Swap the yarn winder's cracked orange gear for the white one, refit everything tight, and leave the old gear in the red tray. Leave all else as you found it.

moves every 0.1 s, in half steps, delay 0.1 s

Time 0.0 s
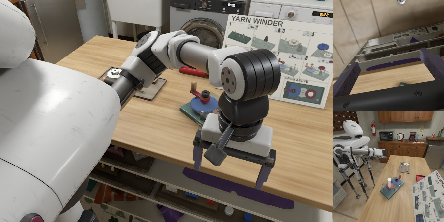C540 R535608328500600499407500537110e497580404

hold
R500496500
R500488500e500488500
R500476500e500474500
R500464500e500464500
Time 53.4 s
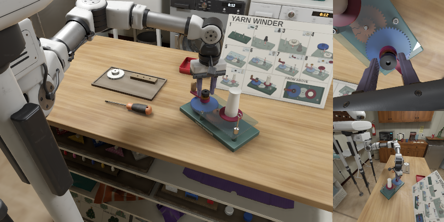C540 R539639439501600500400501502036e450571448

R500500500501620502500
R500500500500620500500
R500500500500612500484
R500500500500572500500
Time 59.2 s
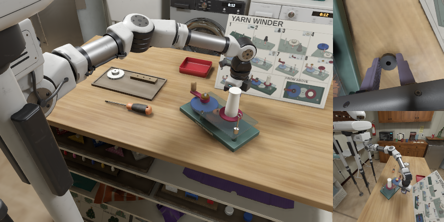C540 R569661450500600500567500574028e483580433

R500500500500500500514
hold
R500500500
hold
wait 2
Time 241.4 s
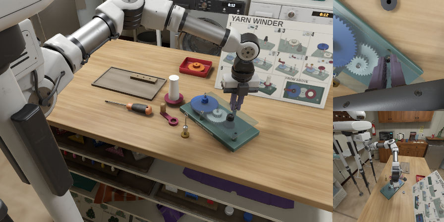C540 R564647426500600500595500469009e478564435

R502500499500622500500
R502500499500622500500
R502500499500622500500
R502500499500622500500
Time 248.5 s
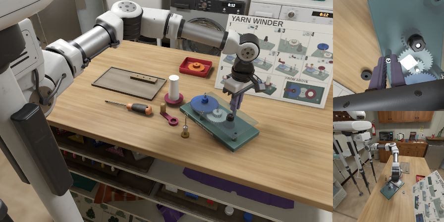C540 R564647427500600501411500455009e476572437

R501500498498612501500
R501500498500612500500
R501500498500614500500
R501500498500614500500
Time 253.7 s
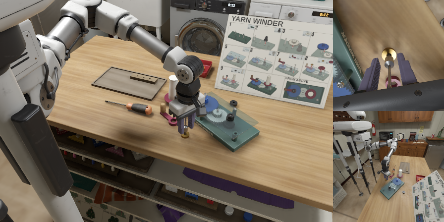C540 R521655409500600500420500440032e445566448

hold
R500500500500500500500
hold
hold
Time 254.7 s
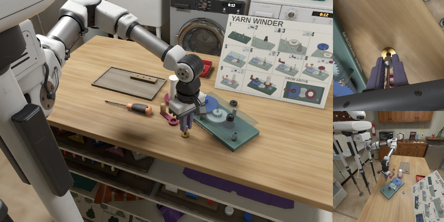C540 R521651409500600500420500440015e445565448

R521434494
R552434486
R579442477
R596460471
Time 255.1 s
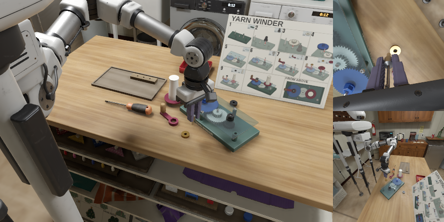C540 R534637405500600500420500440015e452559445

R604476470
R606490470499498498500
R600502471
R577516480
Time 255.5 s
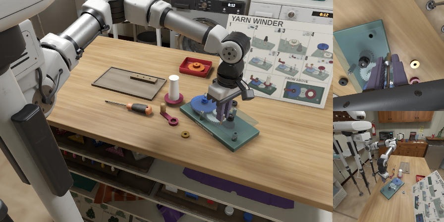C540 R553635400499600499421499439015e472561438

R552524486
R525520493
hold
hold
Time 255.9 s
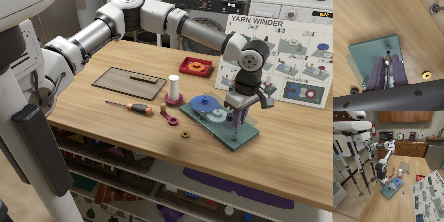C540 R560639398500600499421500439015e479564434

hold
R501504502
R499512504
R499520502
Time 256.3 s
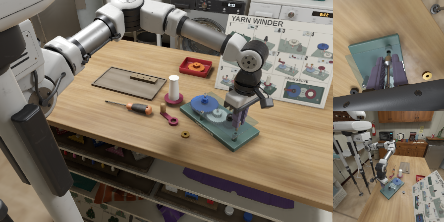C540 R560640398500600500421500439015e479565435

R498522501
R500516500
hold
hold
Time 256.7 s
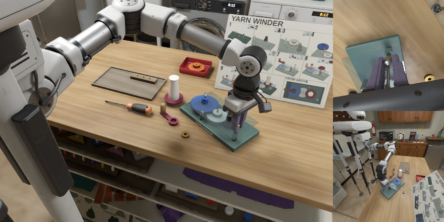C540 R560643398500600499421500439015e479566435

hold
R500514500
R500528500
R500524500
hold
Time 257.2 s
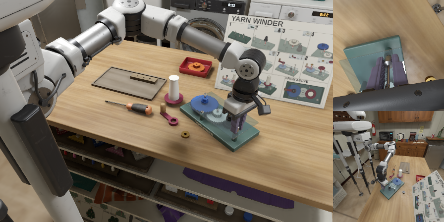C540 R560647398500600499421500439015e479568435

hold
R500502500500500500518
hold
hold
hold
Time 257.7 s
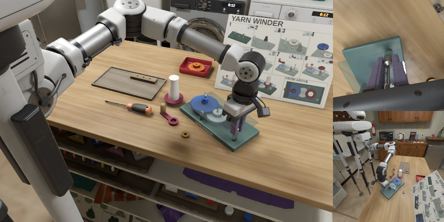C540 R560647398500600500421500439033e479568435

R500500500
hold
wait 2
R500480500
R500460500
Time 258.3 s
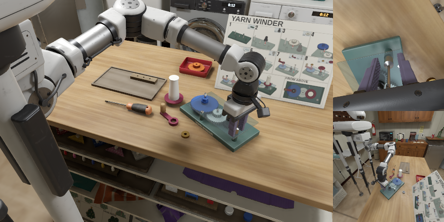C540 R560646398500600499421500439033e479568435

R500442500
R500432500
R500426500
R495428505500506500525
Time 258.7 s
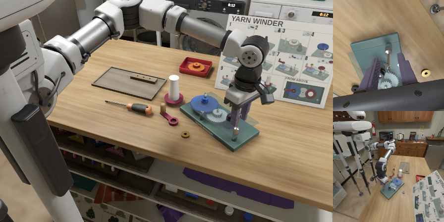C540 R560632398500600499421500439033e477561434

R469450539501530502500
R439474574501558502500
R420490598500572500500
R417496601500576500500
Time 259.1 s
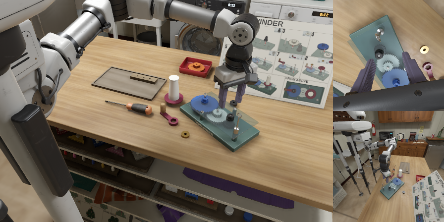C540 R546624414501600500403501478058e464558441

R415500601501578502500
R417500601501580502500
R418502603501578502500
R416504603501578502500
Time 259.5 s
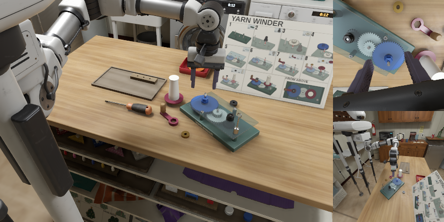C540 R529624436500600500406500534058e442562448

R418508603501578502500
R422512597500576500500
R438518577500562500500
R456520553501546502500
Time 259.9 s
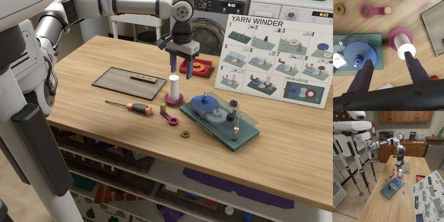C540 R513627455501600500434500575058e424566450

R478514527501526502500
R492506508
hold
hold
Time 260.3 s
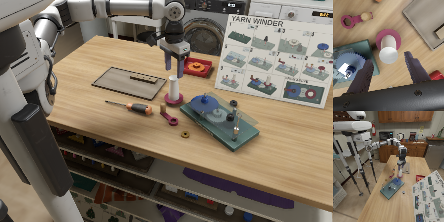C540 R512629457500600500440500580058e422568450

R502514499500498500497
R502532501
R502554501
R500568500500500500500
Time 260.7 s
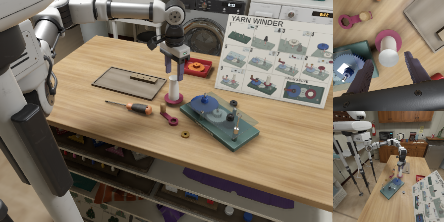C540 R512635457500600500439500579058e422571450

R500564500
R500544500
R500522500
hold
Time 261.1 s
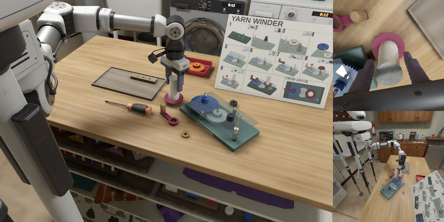C540 R512645457500600500439500579055e423576450

hold
R500500500500500500476
hold
hold
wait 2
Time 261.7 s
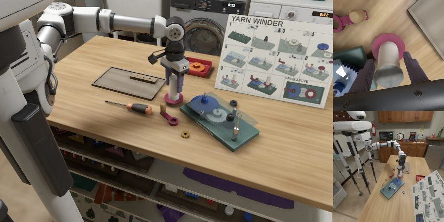C540 R512645457500600500439500579037e423576450

hold
hold
R500500500500500500492
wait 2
R500492500
R500480500
R502460499
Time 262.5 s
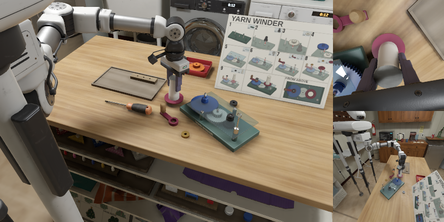C540 R512644457500600500439500579037e422575450

R505438495
R517418485
R530410473
R546418457
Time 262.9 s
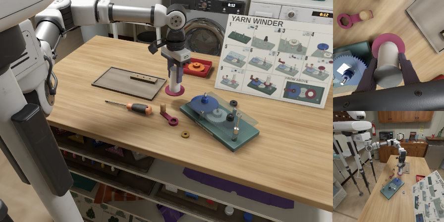C540 R515628454500600500439500579037e425567450

R562434444
R574458435
R579476430
R580490427
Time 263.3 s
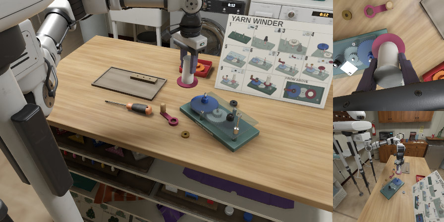C540 R530617441500600500439500579037e440561448

R582496427
R582500427
R580502427
R577510430
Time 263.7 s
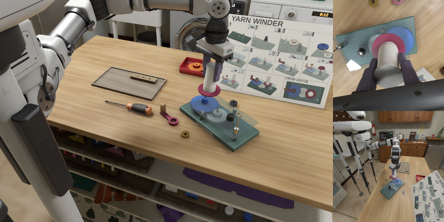C540 R545617427499600500439500579037e459561443

R569520438
R549534458499498498500
R525542479
R508530492
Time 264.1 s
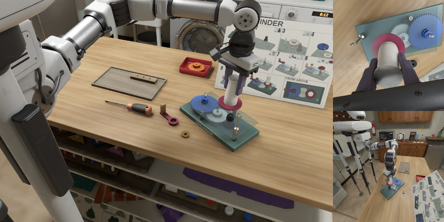C540 R558624415500600500438500579037e471564439

R501510498
hold
hold
hold
R500506500
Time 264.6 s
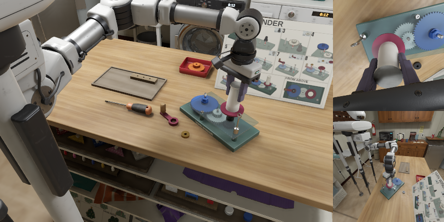C540 R558625415500600500438500579037e471565439

R500512500
R500516500
R498516501
R498518501
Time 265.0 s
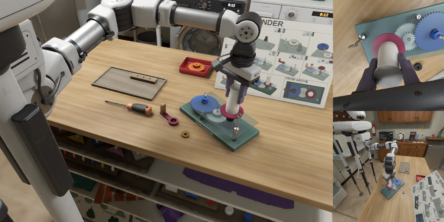C540 R558628415500600499438500579037e471567439

R501518502
R500512500
hold
hold
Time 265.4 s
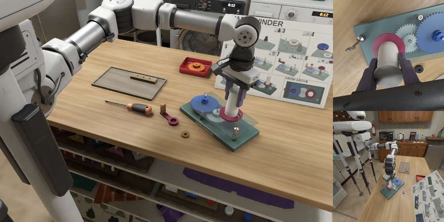C540 R558630415500600500438500579037e471568440

hold
R501504502502500499517
hold
hold
hold
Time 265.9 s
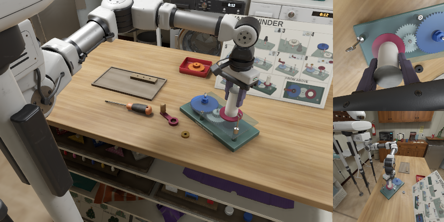C540 R558630415500600500438500579037e471568439

hold
hold
R499498498
hold
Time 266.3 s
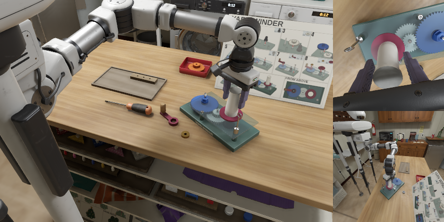C540 R558631415500600500438500579054e471568440

hold
hold
R500480500
R500458500
R500440500
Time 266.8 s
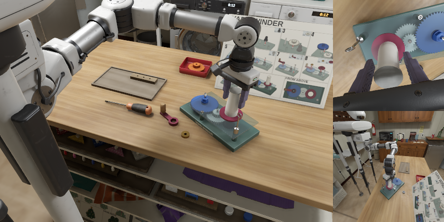C540 R558626415501600500438500579054e471566439

R496432501501494502500
R479440506500466500500
R455458510500436500500
R431480514500416500500
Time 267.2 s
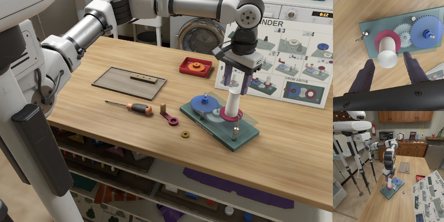C540 R555615416500600501426500567054e466558440

R416496518500406500500
R410510520500404500500
R412516519498404501500
R414524519500402500500
